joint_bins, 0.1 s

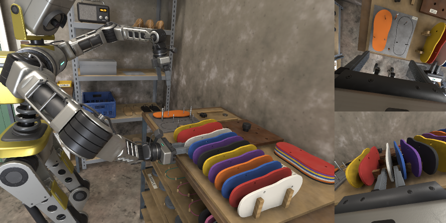R joints 65 54 -112 100 -50 -62 -48, 558 -259 49, 100 7 -2, 7 -100 0, 20. L joints 116 15 -109 72 -72 81 -123, 550 69 241, 21 1 -98, 7 -100 0, 110. Torso joints 429. Base. Camera 249 -863 439, 31 88 -35, 95 -31 7

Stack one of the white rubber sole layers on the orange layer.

131 126 125 125 129 128 130 47 128 128 128 128 128 128 128 255 128 128 128 128
